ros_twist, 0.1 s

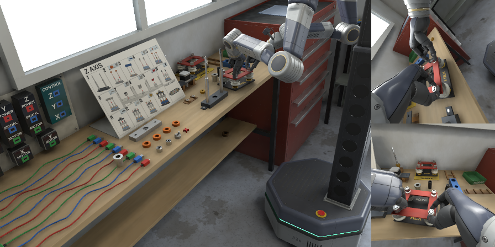R 387 56 80, 19 50 -85, 94 -35 0, 5, tips 14 33 124, 16 60 125, 7 45 63, -10 42 56, -22 42 51. L 402 160 79, 24 3 -97, -17 99 -1, 5, tips 15 -32 124, 16 -59 125, 7 -45 63, -10 -42 56, -22 -41 51. Base. Camera -336 1414 698, 56 -65 -51, -79 -61 -8

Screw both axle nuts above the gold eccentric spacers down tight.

right_twist: {linear: {x: 0.003, y: 0.007, z: -0.011}, angular: {x: -0.01, y: 0.02, z: 0.70}}
right_gripper: {position: 0.000}
right_thumb: {thumb_x: -0.007, thumb_y: -0.029, thumb_z: 0.010}
right_index: {index_x: -0.007, index_y: 0.032, index_z: 0.018}
right_middle: {middle_x: 0.000, middle_y: 0.000, middle_z: 0.000}
right_ring: {ring_x: 0.000, ring_y: 0.000, ring_z: 0.000}
right_little: {little_x: 0.000, little_y: 0.000, little_z: 0.000}
left_twist: {linear: {x: -0.002, y: 0.001, z: -0.007}, angular: {x: 0.00, y: 0.01, z: 0.62}}
left_gripper: {position: 0.000}
left_thumb: {thumb_x: -0.007, thumb_y: 0.020, thumb_z: 0.006}
left_index: {index_x: -0.007, index_y: -0.028, index_z: 0.016}
left_middle: {middle_x: 0.000, middle_y: 0.000, middle_z: 0.000}
left_ring: {ring_x: 0.000, ring_y: 0.000, ring_z: 0.000}
left_little: {little_x: 0.000, little_y: 0.000, little_z: 0.000}
cmd_vel: {linear: {x: 0.000, y: 0.000}, angular: {z: 0.00}}
